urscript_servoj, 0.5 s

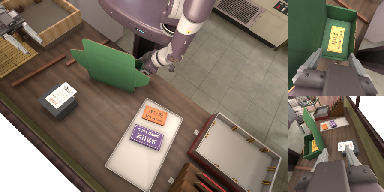R joints 23 45 19 72 -126 -84 39, 505 -183 254, 0 88 -48, 100 0 0, 56. L joints 28 1 61 122 -96 -34 -8, 250 149 129, 16 -55 -82, -96 -27 0, 88. Torso joints 811. Base. Camera 661 354 795, -41 -14 -90, -56 82 13
servoj([0.4059, 0.7875, 0.3367, 1.2575, -2.1924, -1.4646, 0.6847]) # right
rq_move(103) # right
servoj([0.4968, 0.0235, 1.0726, 2.1218, -1.6827, -0.5999, -0.1339]) # left
rq_move(15) # left
set_torso([0.811])
set_base([0.000, 0.000, 0.0000])

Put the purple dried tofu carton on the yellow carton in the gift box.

servoj([0.4058, 0.7799, 0.3599, 1.2390, -2.1927, -1.4657, 0.6875]) # right
servoj([0.9338, 0.3367, 0.7671, 2.0134, -2.2661, -0.6164, 0.0350]) # left
set_torso([0.812])
set_base([0.000, 0.000, -0.0001])
